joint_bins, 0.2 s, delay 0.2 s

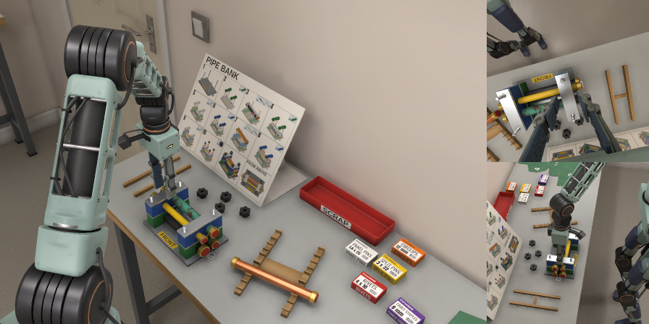R joints -29 37 8 98 -6 46 46, 454 292 120, 0 0 -100, 12 99 0, 43. Torso joints 426. Base. Camera -139 -493 974, 59 51 -63, 66 -75 0

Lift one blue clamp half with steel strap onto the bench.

128 129 128 128 128 128 128 80 128 128 128 128
